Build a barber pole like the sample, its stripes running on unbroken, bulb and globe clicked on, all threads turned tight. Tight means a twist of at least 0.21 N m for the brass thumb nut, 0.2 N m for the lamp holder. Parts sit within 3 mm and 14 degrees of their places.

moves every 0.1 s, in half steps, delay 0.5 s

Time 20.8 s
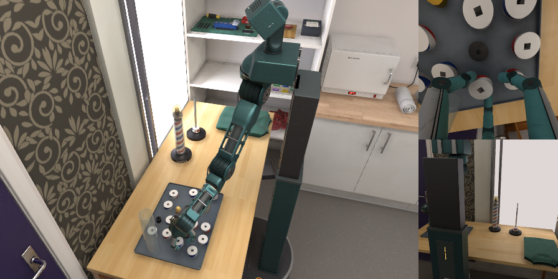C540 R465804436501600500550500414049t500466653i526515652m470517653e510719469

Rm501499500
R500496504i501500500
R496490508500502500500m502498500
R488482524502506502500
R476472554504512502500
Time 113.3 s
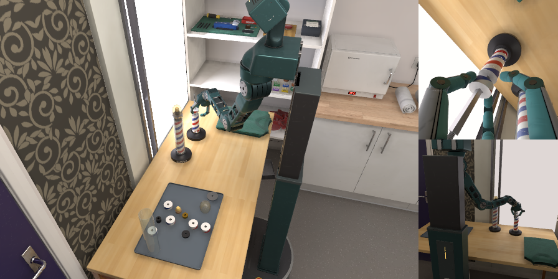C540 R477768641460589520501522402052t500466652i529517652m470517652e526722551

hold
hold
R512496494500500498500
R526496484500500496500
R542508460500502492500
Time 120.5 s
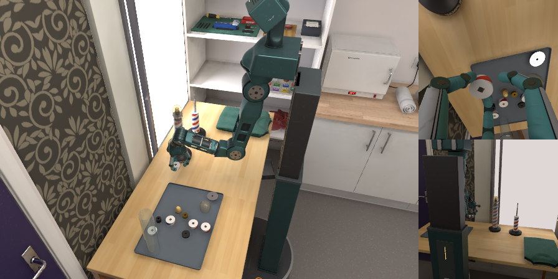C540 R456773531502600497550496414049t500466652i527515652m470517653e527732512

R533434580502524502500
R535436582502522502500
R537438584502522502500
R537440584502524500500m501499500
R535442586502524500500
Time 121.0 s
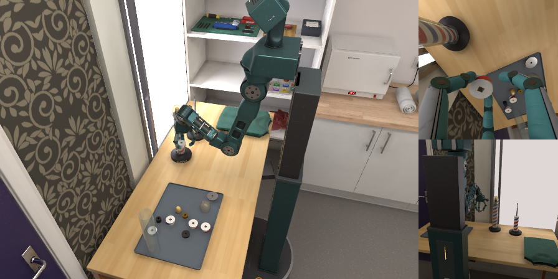C540 R464754553500600497530497405050t500465652i528516652m471517653e523731518

R531448590502522500500
R525454596502522500500
R519460600502524498500
R511466602500524498500
R503474606500524498500
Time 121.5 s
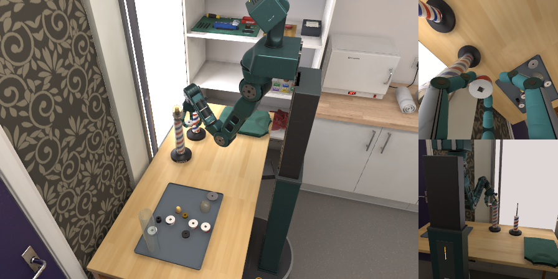C540 R474737575498600498509498400050t500465652i528516652m470517653e515727530

R497480608500524498500
R491488608500526498500
R487492608502528498500
R487498600502528500500m502498499
R487504590504526500500
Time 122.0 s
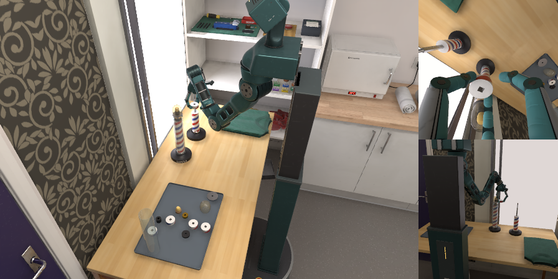C540 R479727601498600498487498401051t500466652i528516652m470517653e509717548

R492508568504520500500
R494510546504514500500
R496514528504510500500
R498516516
R498512506502502500500
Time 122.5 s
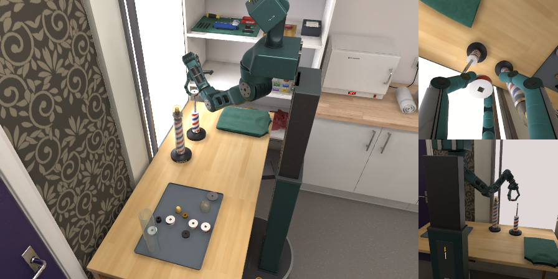C540 R477724629499600498463498407050t500466652i528516652m471517653e504701566

hold
hold
hold
hold
R500500500
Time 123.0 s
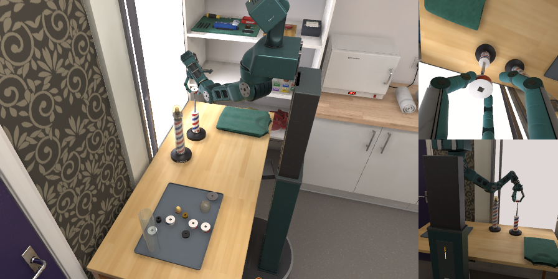C540 R476728639500600500454500411050t500466652i528516652m471517653e502693572

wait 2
R498506500498504500500
R498514502498506500500
R498520502
R498526500
R500538500
R500548500
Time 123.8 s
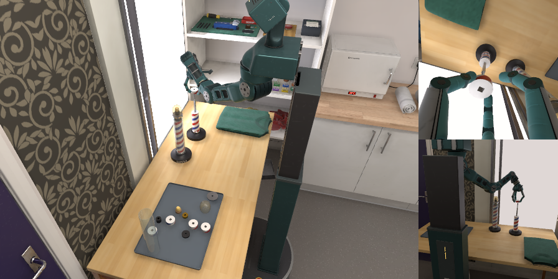C540 R476728639500600500454500411050t500466652i528516652m471517653e502693572

R500550500
R500546500
R500540500
R500534498504500502500
R502526498514500508500
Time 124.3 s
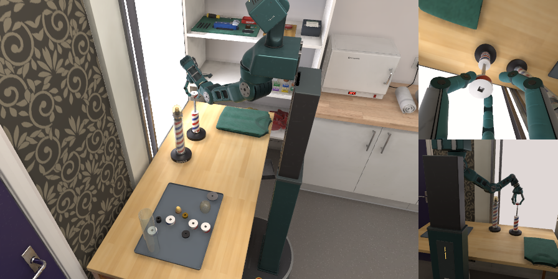C540 R475736639500600499452499412050t500466652i528516652m471517653e503694571

R502522496522500514500
R504524494528500518500
R504526494532500520500
R502528496534500520500
R502528498532500518500
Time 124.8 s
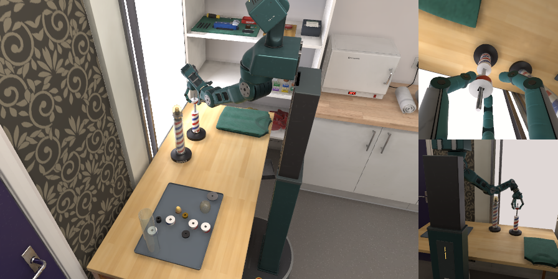C540 R475747639499600501452500412050t500466652i528516652m471517653e504697569

R502528498524500514500
R500530498514500510500
R500542500
R500554500
R500548500
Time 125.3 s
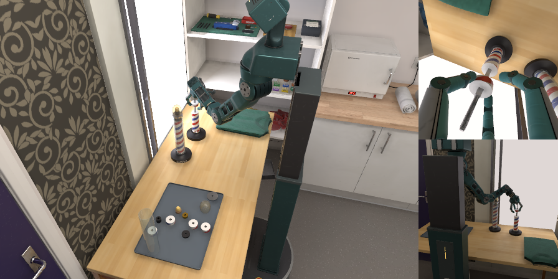C540 R476753639482594528451516415050t500466652i528516652m471517653e513714556

R500530500m501499500
R500512500t500501500m500499500
Rt500499500m499500500
Rt500498500i501501500m499501500
Rt500498500i502501500m498501500
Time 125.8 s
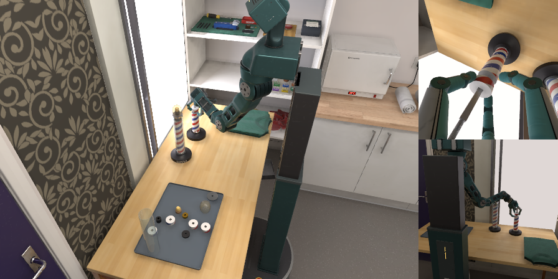C540 R476764639477590536449520416050t500466652i528516652m471517653e517720549

Rt500497500i503502500m498501500
Rt500496500i505503500m496502500
Ri505503501
hold
R500500498
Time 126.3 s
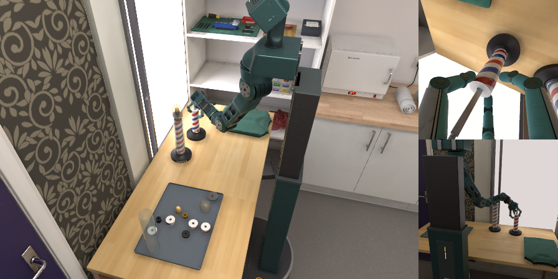C540 R476766639477590536449521416053t500464653i528516652m469518653e517720549

R506502488498506502500
R510508472494514506500
R514520450488528512500
R514536430482542520500
R509546418480554524500
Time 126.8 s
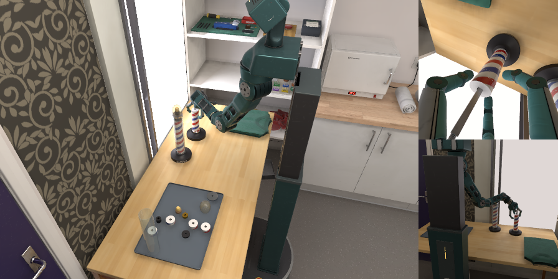C540 R476766639477590536449521416063t500460653i534520653m466520653e517720549

R503548416480558524500
R495546416482558524500
R491546414484558524500
R483542412484556524500
R479536412484554522500
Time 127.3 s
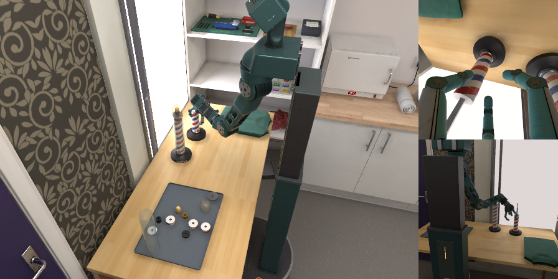C540 R479772627475591533429506430063t500460653i534520653m465520653e519724544

R477534410484552520500
R475532412486548518500
R475528412486546516500
R473524412488546514500
R475522414488544512500
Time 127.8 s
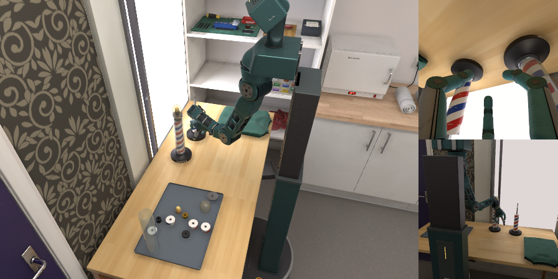C540 R476784604472590533405479477063t500460653i534520653m465520653e521728534

R475522416490540512500
R473518418490540510500
R473516418492540508500
R471512420492538508500
R471512420494538508500
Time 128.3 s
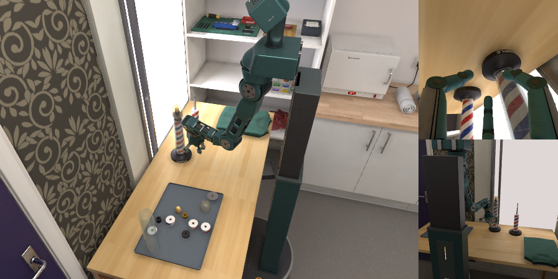C540 R469791580475590535409466522063t500460653i534520653m465520653e522730526

R469508422494538510500
R465506422494538510500
R463504420494540510500
R461504418494542510500
R461502416494544512500
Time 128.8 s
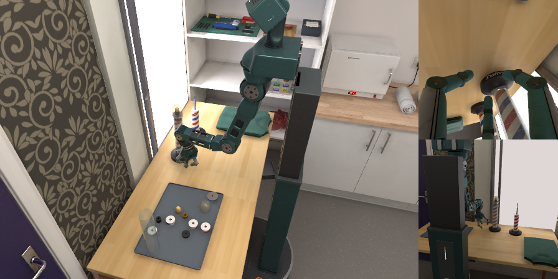C540 R462796558480591537426461555063t500460653i534520653m465520653e521730521

R461500414492546512500
R463498408490546512500
R463498406490548510500
R465496402488550510500
R465496400484552510500
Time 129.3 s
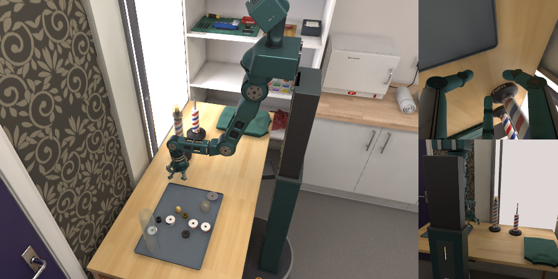C540 R453797536487591540455459579063t500460653i534520653m465520653e517730516

R469494398482552508500
R471492398482552508500
R471490398482552508500
R471488400482554508500
R473488402480554506500
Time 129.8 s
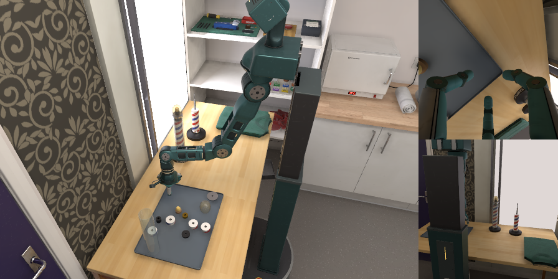C540 R443797511495593536498464593063t500460653i534520653m465520653e511728510

R471488404478552508500
R471490410478548508500
R473492420480542508500
R478494442484530506500
R484498460488520506500
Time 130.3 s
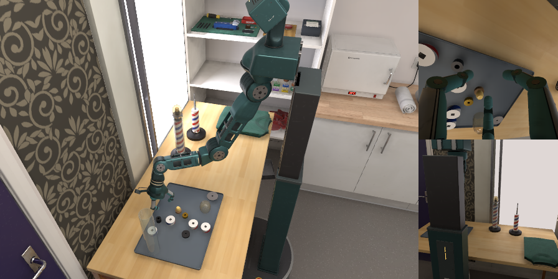C540 R435795483503598521545480587063t500460653i534520653m465520653e505724503

R490504476492514504500
R492508482494510502500
hold
hold
hold
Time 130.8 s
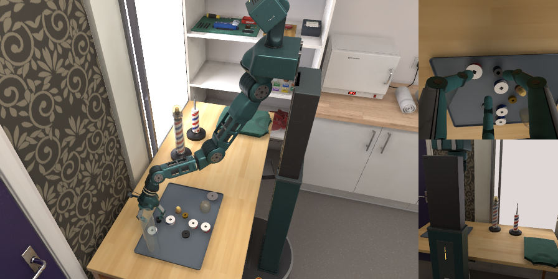C540 R428793462502600503574496567063t500460653i534520653m465520653e501721495

hold
R502510500e502510500
R500526500e502528500
R500542500e502542500
R498546500e502546500
R500540500e502542500
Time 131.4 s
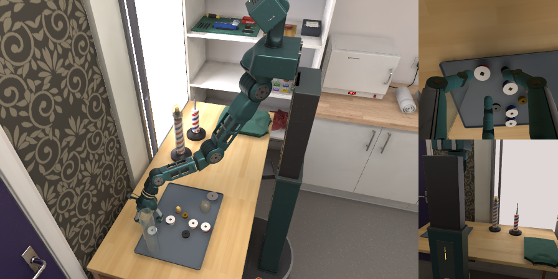C540 R427794459501600500578500562063t500460653i534520653m465520653e500720494

R500526500e502528500
hold
hold
hold
hold
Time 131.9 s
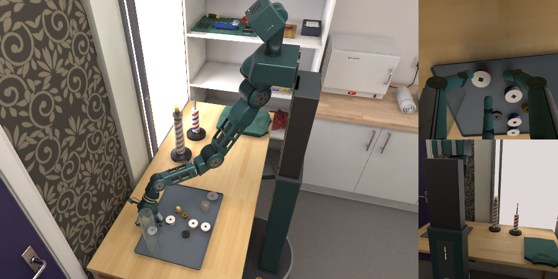C540 R427803459501600500578500562063t500460653i534520653m465520653e500727494

hold
hold
hold
hold
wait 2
R500506498500500502500
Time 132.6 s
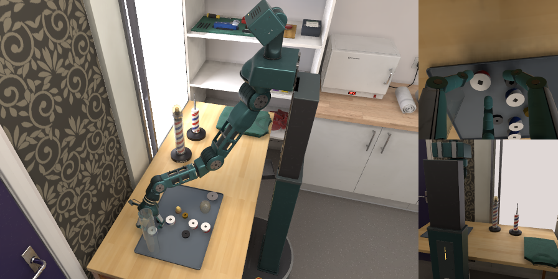C540 R427805459501600500578500562063t500460653i534520653m465520653e500731494

R498512498
R500518498
R500520498
R500518500
R498514500t500503500i497498500m503498500
Rt500505500i496497500m505497500
Rt500505500
R500500500502498500500t500510497i488493496m512493496
Rt500502500i499499500m501499500
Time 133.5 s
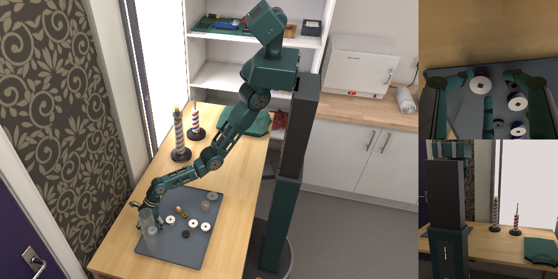C540 R427808459500600500578500562063t500460653i534520653m465520653e499730493

R500500500500500500500
hold
hold
hold
R500490500m501500499e502490500
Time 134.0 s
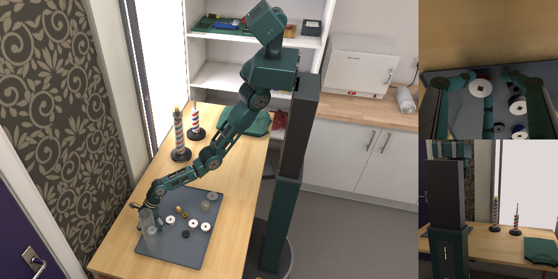C540 R426810459500600500578500563050t500466652i528516652m471517652e498729493

R500474500e502474500
R500458500e502462500
R502454500e504460500
R502458500e502458500
R500472500e498464498
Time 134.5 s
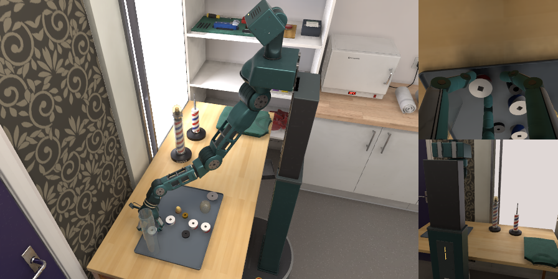C540 R426810459500600500578500563052t500465653i529517653m470518653e498729493

Rm502499500e496480498
hold
hold
hold
Rt500501499
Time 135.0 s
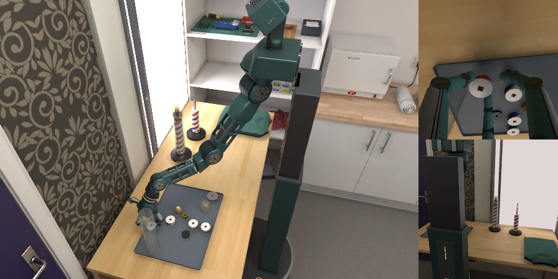C540 R427799459500600500578500563052t500465653i529517653m470518652e498721493

R500496504
R498488512500502500500t500502499
R496480532500506500500
R492472562500512498500m502499499
R485466588500518496500
R483466602500520496500
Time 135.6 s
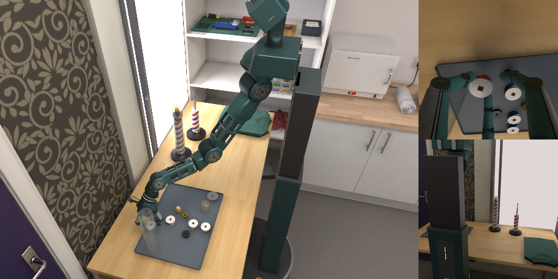C540 R426799459500600500578500563052t500465653i529517653m470517653e498718493

R485466606500520496500
R487464606500520496500t500502500
R485460604500520498500m502499500
R487458604502522500500
R489456604502522500500
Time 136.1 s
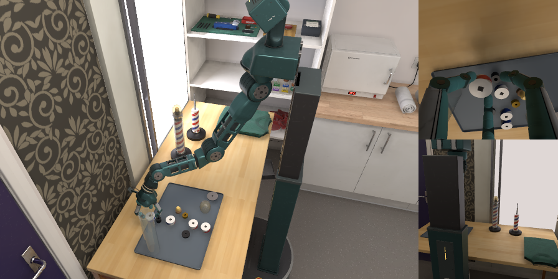C540 R425793471501600500583499556052t500466652i529517653m470517652e501721499

R489454604500520498500t500501500
R491454602500520498500
R493454602502522500500m503498499
R495452600502522500500
R497450602502520500500
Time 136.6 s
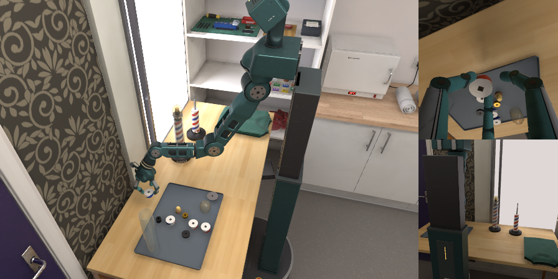C540 R421783499503600499592498539052t500466652i529517653m470517653e501723509

R501450600502520500500
R503448600500522500500
R505450600500524500500
R505448600500522502500
R509448600500522500500
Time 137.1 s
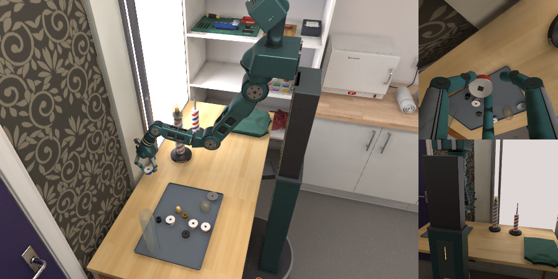C540 R419771526503600499598498521052t500465653i529517653m470517652e499721519

R511448598500524500500t500502500m502499500
R513448600500524500500
R517446598500522502500
R521448598500522502500
R525450596500522500500t500502499
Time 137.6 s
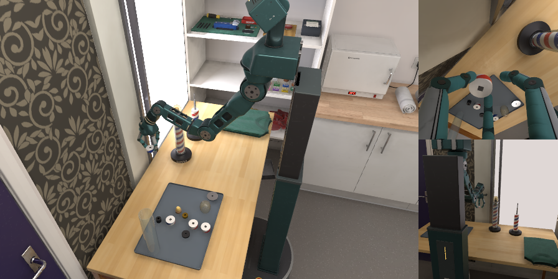C540 R420757553502600498600498501052t500465653i529517653m470517652e496717530

R529452596500522500500
R535452596500522500500
R543456594500522502500
R549460592502520502500m503498499
R555464590502518500500
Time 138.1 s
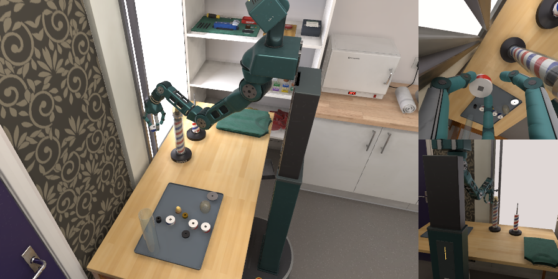C540 R424743579500600497598499479052t500466653i529517653m470517653e493709544

R561468588502518500500
R567474584502516500500
R573480580502516498500
R579484579502514498500
R584488575502514498500
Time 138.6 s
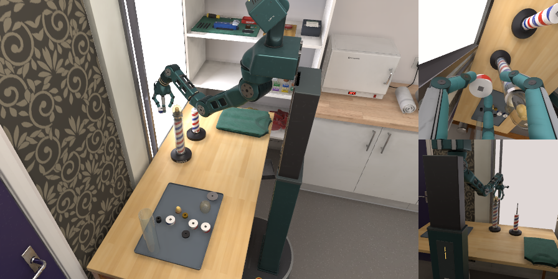C540 R434732604498600497592500460052t500466652i529517653m470517653e495701558

R586494569502512498500
R588498561502510498500t500501499
R580502551502510500500
R560504536
R540508524502504498500t500502500
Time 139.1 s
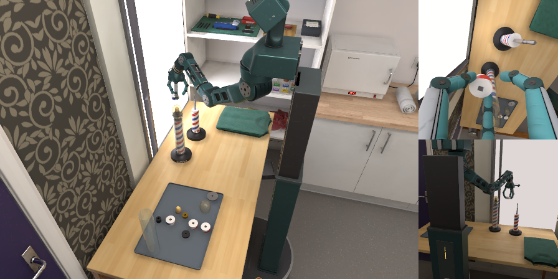C540 R453725627499600498585500447052t500466652i529517653m470517653e503695570

R526510514
R516512508
hold
hold
hold
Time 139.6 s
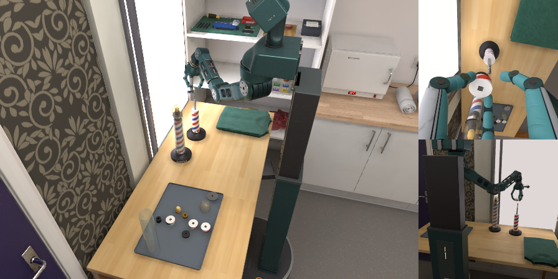C540 R474725642499600499580500440052t500465652i529517653m470517652e513694577

Rm502499499
hold
hold
hold
R500506498500502502500t500502500
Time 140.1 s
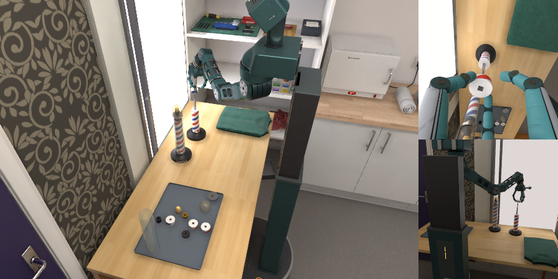C540 R478727644500600500579500439052t500465652i529517653m470517652e515695577

R500514498
R500520498
R500526498
R498536500m502499500
R498544500
R500548500
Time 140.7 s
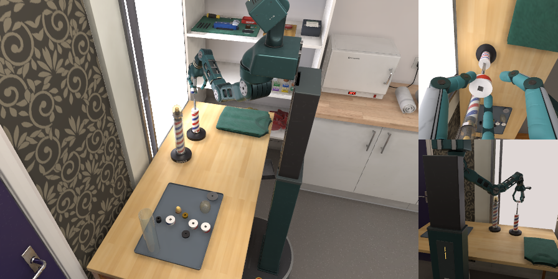C540 R477728644499600500579501438052t500466653i529517653m470517652e515695577

R500548500
R500542500
R500534500
R502528500498500508500t500502499
R504522500494500518500
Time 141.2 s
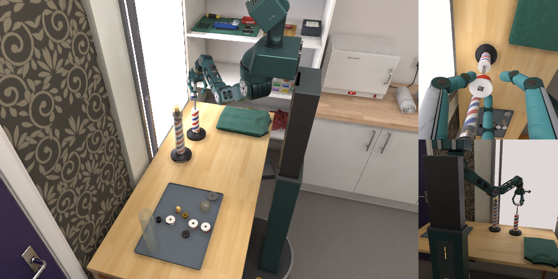C540 R477737644499600500579500438052t500466653i529517653m470517653e516698575

R504522500490500528500
R504524502488500534500
R504526502486500536500
R504526500486500534500
R504522500488500530500m503498499
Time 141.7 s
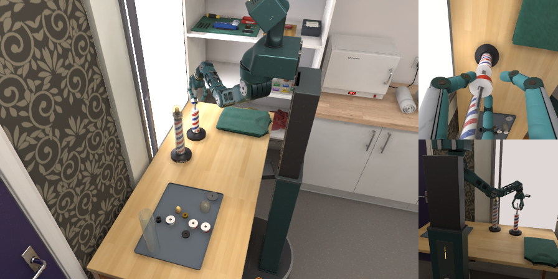C540 R477747644496600499579503438052t500466652i529517653m470517653e517701573

R502520502492500524500
R502528500496500514500
R500536498
R500532500
R500522500t500499500i503502500m499500500
